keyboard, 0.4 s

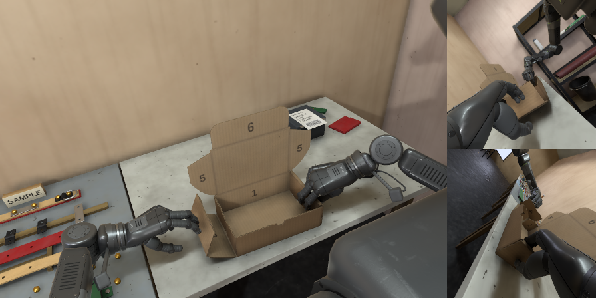R 168 620 598, -34 91 22, -92 -27 -29, 6, tips 16 38 123, 24 58 125, 7 61 125, -10 43 54, -22 41 51. L -143 591 488, 62 74 25, -69 67 -28, 50, tips 15 -14 124, 24 -79 125, 6 -79 125, -10 -40 66, -21 -39 59. Base. Camera 658, -6 58 81, 100 10 0

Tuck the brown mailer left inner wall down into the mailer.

R> x6 L> d30 r1 w10
